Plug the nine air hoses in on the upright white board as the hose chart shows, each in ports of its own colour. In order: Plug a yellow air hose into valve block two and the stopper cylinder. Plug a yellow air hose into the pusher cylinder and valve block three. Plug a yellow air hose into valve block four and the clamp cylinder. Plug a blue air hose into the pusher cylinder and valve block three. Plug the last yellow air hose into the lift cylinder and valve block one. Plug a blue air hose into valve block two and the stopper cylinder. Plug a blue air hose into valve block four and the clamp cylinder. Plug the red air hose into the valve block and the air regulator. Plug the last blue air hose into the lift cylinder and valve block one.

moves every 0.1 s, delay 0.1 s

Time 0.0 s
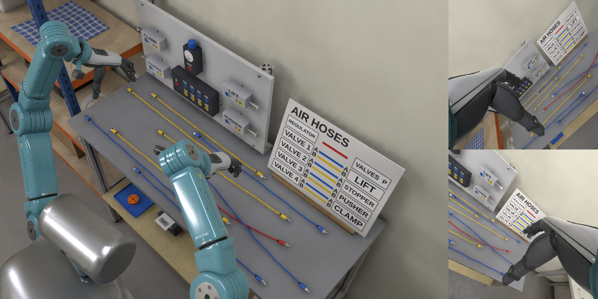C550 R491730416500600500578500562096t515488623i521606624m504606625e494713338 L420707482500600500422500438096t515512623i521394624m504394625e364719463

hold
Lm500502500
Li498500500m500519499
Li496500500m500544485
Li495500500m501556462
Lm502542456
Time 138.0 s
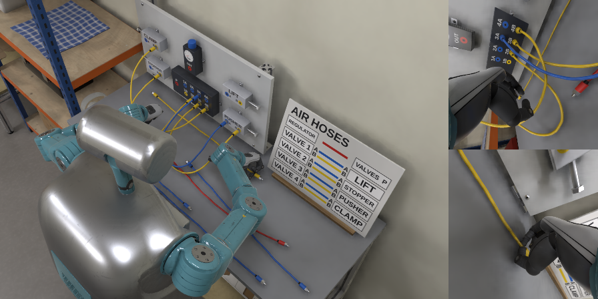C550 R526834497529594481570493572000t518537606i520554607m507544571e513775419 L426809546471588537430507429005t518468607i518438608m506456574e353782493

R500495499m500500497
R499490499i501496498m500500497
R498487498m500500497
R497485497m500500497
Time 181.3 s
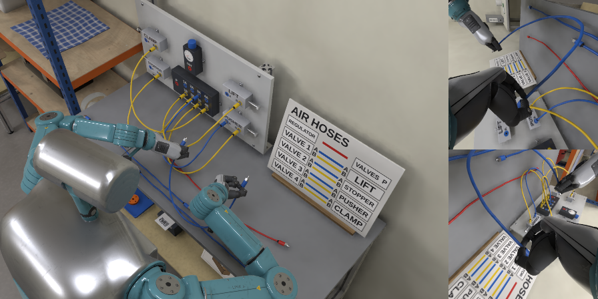C550 R510779447583547531454525585000t518537607i520554608m506545562e527771363 L461785491540564565416498554000t516465607i519449609m506456565e356764496

R488498509499494500500 L494499502501506501500
hold
R499500501500499500500
R500500500
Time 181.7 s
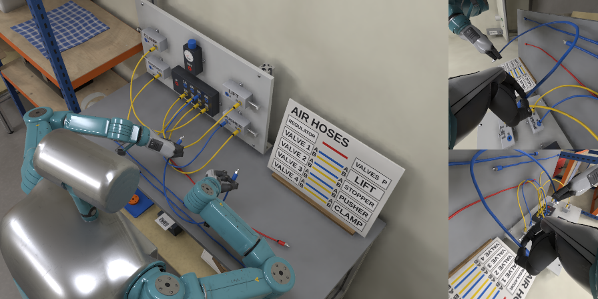C550 R505778452580546537447527580000t518537606i520554608m506545562e527769368 L458784492545563563421495561000t516465607i519449609m506456566e350760495

hold
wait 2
Le501511497
Le503524493
Le505530490
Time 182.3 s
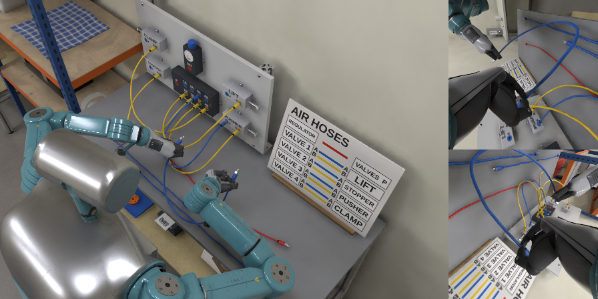C550 R505778452580546538447527580000t518537606i520554608m506545562e527769368 L458784492545563563421495561000t516465607i519449609m506456566e350761495

L500500500e507532488
L500500500501500500500e509533486
L500500500e512535484
Le515536482
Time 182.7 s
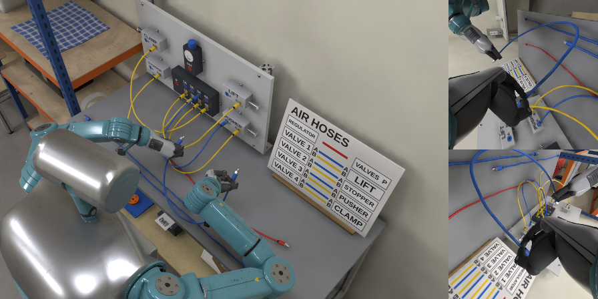C550 R505778452580546538447527580000t518537606i520554608m506545562e527769368 L458784492545563563421495562000t516465607i519449609m506456566e353775490

Le518536479
Le521536476
Le525534473
Le528532471
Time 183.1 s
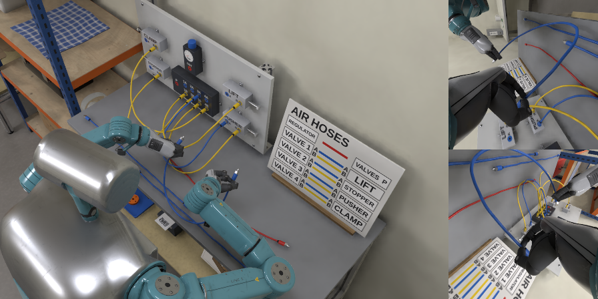C550 R505778452580546538447527580000t518537607i520554608m506545562e527769368 L458784492546563563422495562000t516465607i519449609m506456566e360790481

Lm500500501e531529470
L500500500e534526469
Lm500500502e534521470
hold
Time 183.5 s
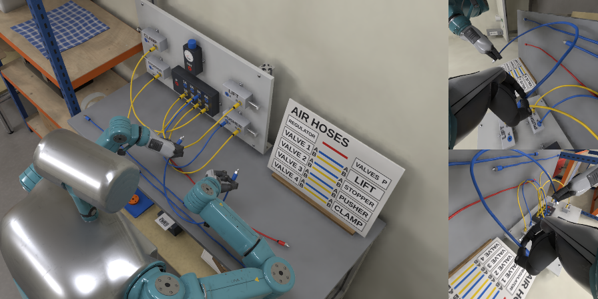C550 R505778452580546537447527580000t518537607i520554608m506545562e527769368 L458784492546563563422495562000t516466607i519449609m506456566e373802469

Lm500500502e508503493
hold
L500500500
Lm500499499
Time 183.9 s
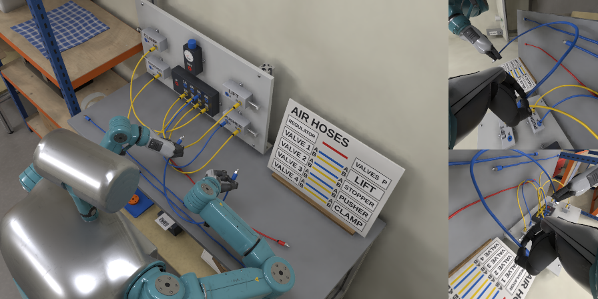C550 R504778452580546538447527580000t518537607i520554608m506545562e527769368 L458784492545563563421495562000t516466607i519449609m507457568e378805463

Lm500499498
B502505500
B505514500
B509524499
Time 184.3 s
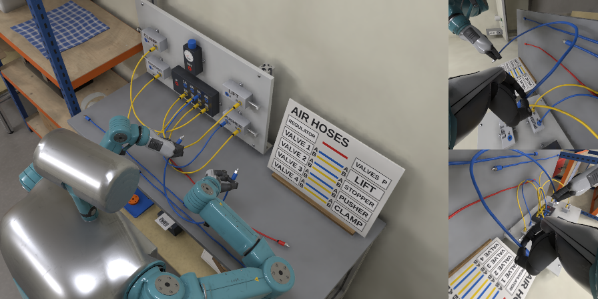C550 R504778453580546538447527580000t518537607i520554608m506545562e526769368 L458784493545563563421495561000t516466607i519449609m507456567e378805464

B512534499
B515543499
B518550500
B520556499
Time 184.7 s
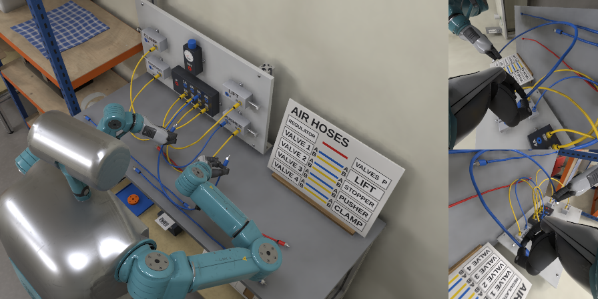C550 R497778468580546537447527580000t518537607i520554608m506545562e520769381 L450784508545563563421495562000t516466607i519449609m507456567e371805478

B520559499
B521560499
B521559499
B520557499
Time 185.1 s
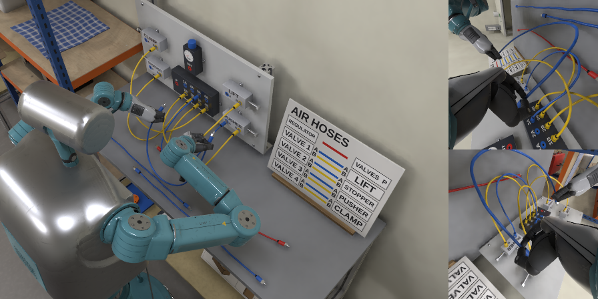C550 R484778494581546537447527581000t518537607i520554608m506545562e507769406 L438784534546563563422495562000t516466607i519449609m507456567e359805503

B518552499
B516545499
B513537499
B510528500
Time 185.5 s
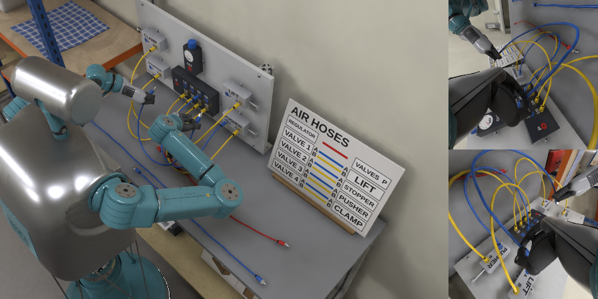C550 R474778515581546537448527581000t518537607i520554608m506545562e496769428 L428784555546563563422495562000t516466607i519449609m507456567e349805525

B506518500
B503508500
R501500498500500500500
Lt502494497i502506496m500500498
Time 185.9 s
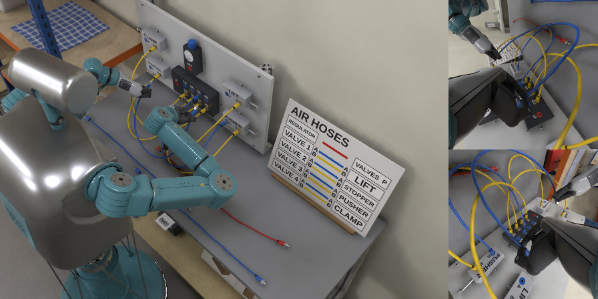C550 R471778521581546537448527581000t518537607i520554608m506545562e492769437 L425784562546563563422495562000t516466607i519449609m507456567e345805534

R500500500 Lm500500497
Lt501495498
Li498505497m500500499
Lm500500501
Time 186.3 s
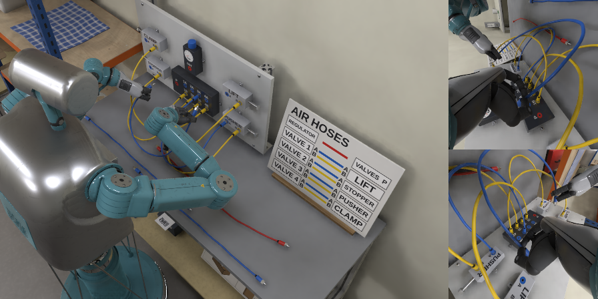C550 R471778521581546537448528581000t518537607i520554608m506545562e492769436 L425784561546563563422495562000t517465607i523450608m507456564e345805534

hold
hold
Lt501494497i501506496
Lt502494497m500500499
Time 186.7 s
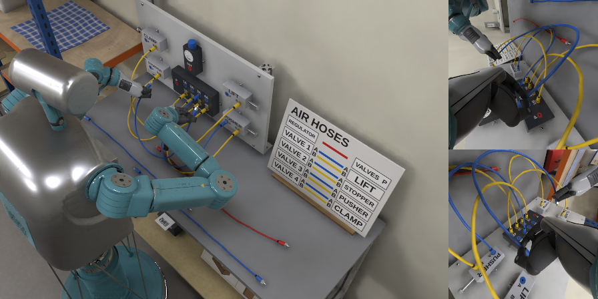C550 R471778521581546537448528581000t518537607i520554608m506545562e492769437 L425784561546563563422495562000t516466607i519450609m507456565e345805534

hold
Lm500499498
hold
hold
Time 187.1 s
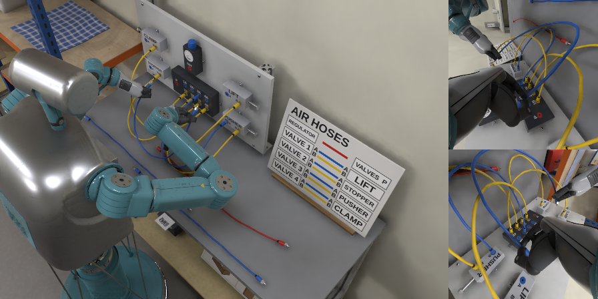C550 R471778521581546537448528581000t518537607i520554608m506545562e492769437 L425784561546563563422495562000t517466607i519450608m507455563e345805534

hold
R500501503499500501500 L496498502499500501500
R500502508498500502500 L491497505498500502500
R500503514497500503500 L484494509497500503500
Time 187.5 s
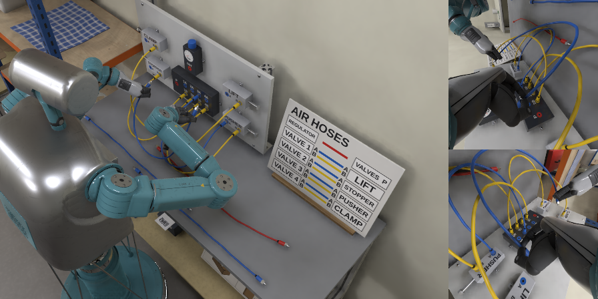C550 R471778522580547536447528580000t518537607i520554608m506545562e492769437 L424784562545564562422495562000t517466607i519450608m507455563e345805534

R500504519496500504500 L477492512495500505500
R500505524495500505500 L470490515494500506500
R499506528495500505500 L467489517494500506500t502493497e477481526
R498506526495499505500 L469489516494500506500t502492496i502507495e467475528
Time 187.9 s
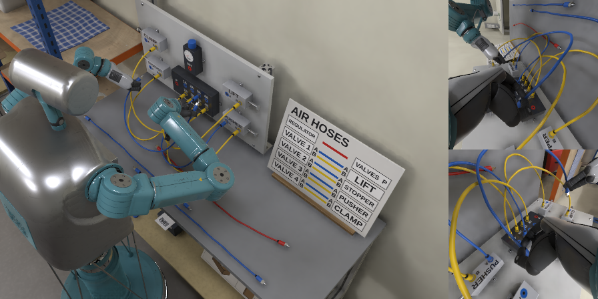C550 R471781530577554533446530579000t518537607i520554608m506545562e490768443 L413780567541571557422494563000t517466607i519450608m507455563e341801540

R498505522496499505500 L473490513494500506500t502493497e466473525
R498503516497500503500t501508496i501493496m500500501 L481493509496500504500t501494497i501506496e474479517
R498502510498500502500t500506497i500495497 L488496506497500503500e483487510
R499501505 L494498503e492493504
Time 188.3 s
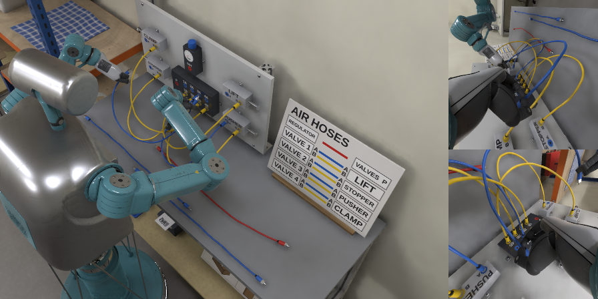C550 R470783539574560529444531577000t518537606i520554608m506545562e486766451 L403777571535578552423493563000t517465607i519450608m507455563e328791550

Le497498501
hold
hold
hold
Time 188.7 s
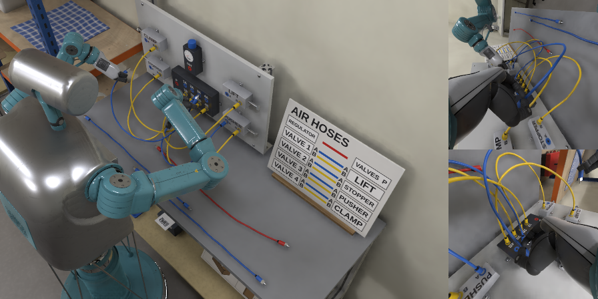C550 R470783540574561530444531576000t517537606i519554608m506545563e486766452 L402777572535578551423493563000t516465607i519450608m507455563e326790551

hold
hold
Le506504498
Le517510494
Le526514491
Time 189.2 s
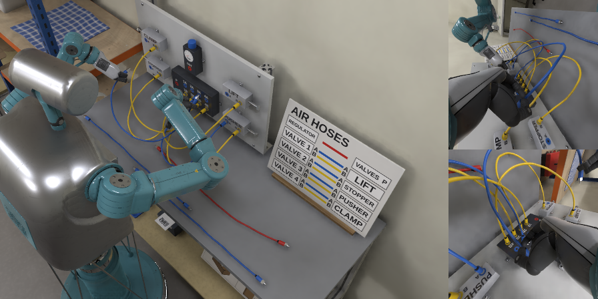C550 R470783540574561530444531577000t517537606i519554608m506545563e486766452 L402777572535578551423493563000t516465607i519450608m507455563e327790551

Le529514490
Le528511491
Lt502493497i502507495
Lt502494497i502506496
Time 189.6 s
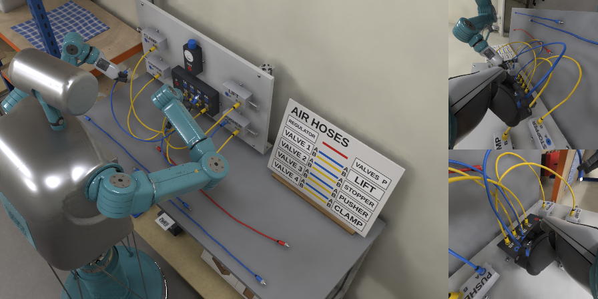C550 R470783540574561530444531577000t517537606i519554608m506545563e486766452 L402777572535578551423493563000t516465607i519450608m507455563e339796547

Li501506496
hold
Lt501495498i499505497m500501501
hold
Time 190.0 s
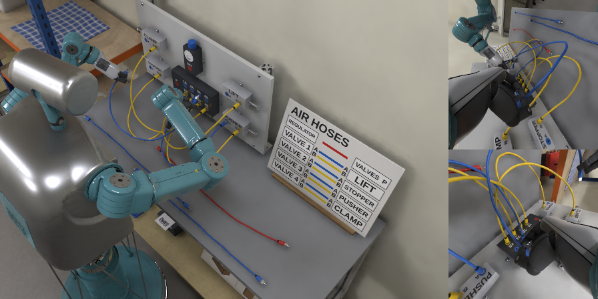C550 R470783540574561530444531577000t517537606i519554608m506545563e486766452 L402777572535578551423493563000t517465606i519450608m507455563e340796547

Lt501494497i501506496
hold
Lm500499499
R499501501 L499500501502500498500
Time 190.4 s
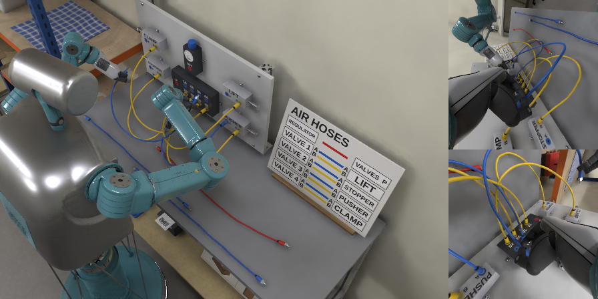C550 R470783540574561530444531577000t517537606i519554608m506545563e486766452 L402777572535578551423493563000t516465607i519449608m507456564e340796547

R497501503499500501500 L498500502504500497500e489503496
R494501505 L496501503506500494500e479504494
R492501507499500501500 L495501504508499492500e472505490
R489503509498500502500 L495502506509500491500e472507486
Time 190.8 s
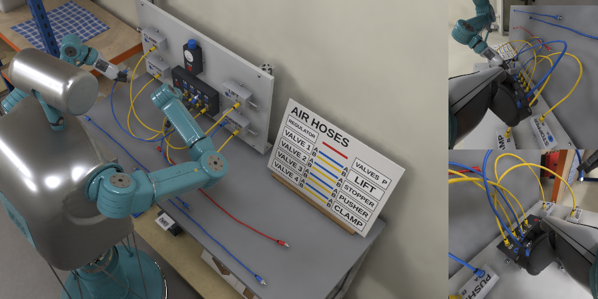C550 R469783541573562529443531576000t517537606i519554608m506545563e485766453 L401777573538574555423493563000t516465607i519449608m507455563e335797545

R486503513497500503500 L495504510508500492500e479508483
R481504517496500504500 L495510517505500495500
R477504521496500504500 L497515524501500499500
R475505522496500504500 L502520530496500503500
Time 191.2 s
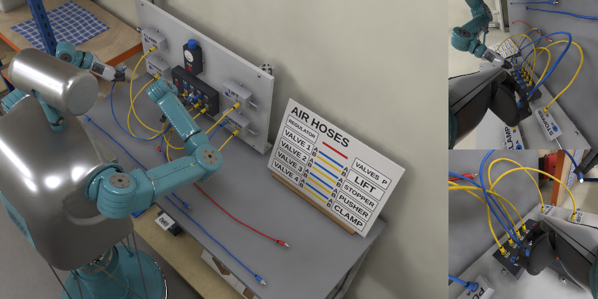C550 R463785546570566526442532575000t517537606i519554608m506545563e480765460 L400778578545563563422495562000t516465607i519450608m507455563e326800539

R477505522496500504500 L507523534493500507500
R481505518496500504500e484489519 L513524535491500510500t502493497i502507495
R485504514497499504500e491485514 L516524533489500511500t502492497i502508495
R493505512498499503500i501494497e495488509 L517523529489500511500t502491496i502509494
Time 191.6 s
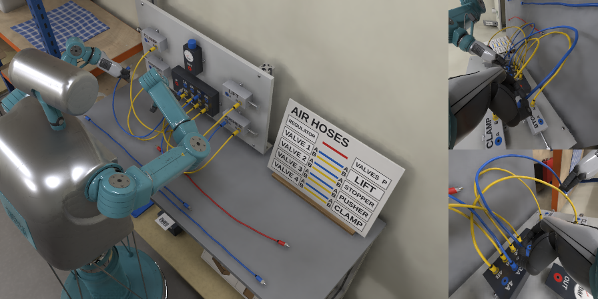C550 R453787555567571522440533573000t517537606i519554608m506545563e471762470 L402788591540572557422494563000t517465607i519450608m507455563e329796545

R499507510498500502500i501495497e496492505 L515522526491499510500t502490495
R505511508499500502500e500493502 L512521521493499509500t502489495i502510493
R509512507499500502500e503492500 L509519517494500507500t502489494i502511492
R512513506e505492499 L507516513495500505500
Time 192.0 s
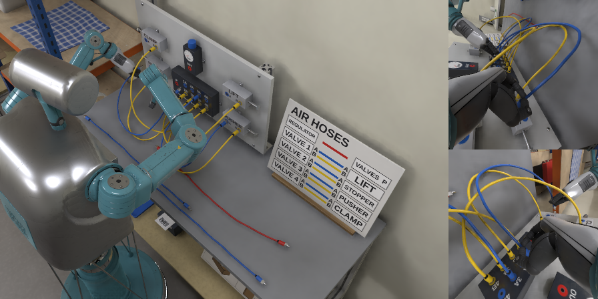C550 R451791559564574520439534572000t517537606i519554608m506545563e470758472 L408798602528584546423491563000t517465606i519450608m507455563e337790553

R512511505499499501500e505492499 L505513511496500503500
R509508503e504493499 L503510507498500502500t502490496i502509494
R506505502e502494500 L501506504499500502500t502494497i501507496
Lt501495498i501506497
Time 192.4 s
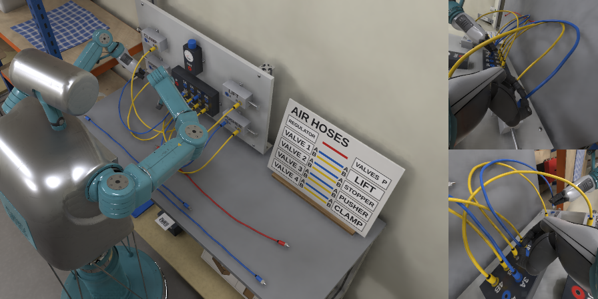C550 R456795561563575519438534571000t517537606i519554608m506545563e471754472 L410805607524589540424491564000t517465606i520450608m507455563e342787556

L501500501i501506496
hold
L500500500
hold
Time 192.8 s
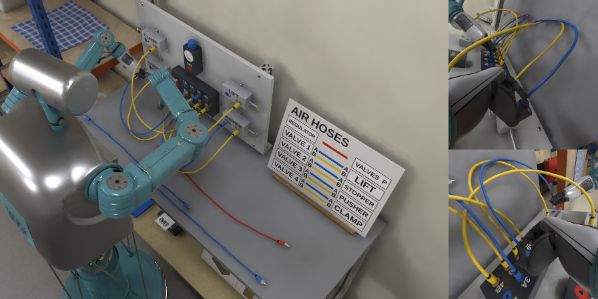C550 R457796561563575519438534571000t517537606i519554608m506545563e471754472 L410805607523589540424490564000t516465607i519450608m507455563e343786556

R501501501 L500500500
R502503502e500497501 L501500501
R503506504e499495502 L502501503
R505507505e498496502 L503502504
R506507505e498499502 L503501504
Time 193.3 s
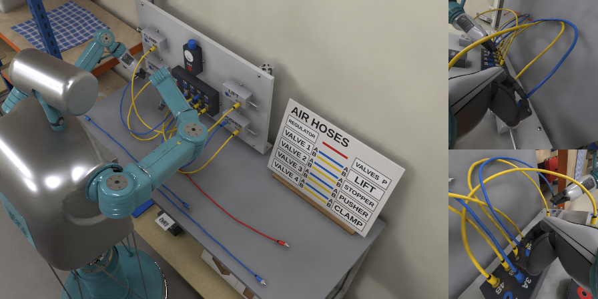C550 R457797562563575519438534571000t517537606i519554608m506545563e471753472 L410806608522589540424490564000t516465607i519450608m507455563e343786556

R506506505 L504501504
R505504505 L504501505
R504502505 L504500505
R503500504 L503500503
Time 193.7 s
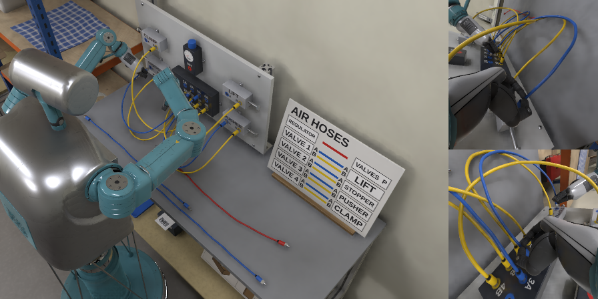C550 R460800564563575519438534571000t517537606i519554608m506545563e470753473 L412806610523589540424490564000t516465607i519450608m507455563e345785557

R502499502e500495501 L503499502
R501497501e501491501 L503499502
R501495500i501494497e502490501 L503499502t502493497i502507496
R501492501t501508496i502493496 L503498502t502492496i502508495
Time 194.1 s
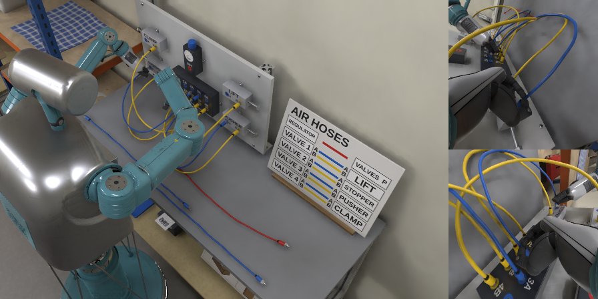C550 R460800565563576519438534571000t518537606i519554608m506545563e470751474 L413806610522589540424490564000t517465607i519450608m507455563e346784558

R502492501t501509496i502492495 L504498502t502491496i502508494
R503492502t501510495i502491494 L505498502t502490495i502509493
R505493503i501490494 L505498503t502489495i502510493
R507496505t500511494 L506498504
